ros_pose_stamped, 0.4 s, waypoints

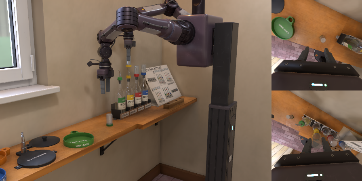R 478 69 362, 0 0 -100, 53 -85 0, 35. L 424 367 212, 0 0 -100, 26 -97 0, 54. Base. Camera -502 1476 496, 54 -82 -19, -84 -55 0
right_pose: {position: {x: 0.4785, y: 0.0687, z: 0.3623}, orientation: {x: 0.962, y: 0.275, z: 0.000, w: 0.001}}
right_gripper: {position: 0.0350}
left_pose: {position: {x: 0.4242, y: 0.3672, z: 0.2124}, orientation: {x: 0.991, y: 0.132, z: 0.000, w: 0.001}}
left_gripper: {position: 0.0536}
base: {forward: 0.0000, left: 0.0000, turn_left: 0.000}

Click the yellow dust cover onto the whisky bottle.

right_pose: {position: {x: 0.4794, y: 0.0707, z: 0.3419}, orientation: {x: 0.962, y: 0.275, z: -0.001, w: 0.002}}
right_gripper: {position: 0.0000}
left_pose: {position: {x: 0.4241, y: 0.3681, z: 0.2120}, orientation: {x: 0.991, y: 0.132, z: 0.000, w: 0.002}}
base: {forward: 0.0001, left: 0.0000, turn_left: 0.000}
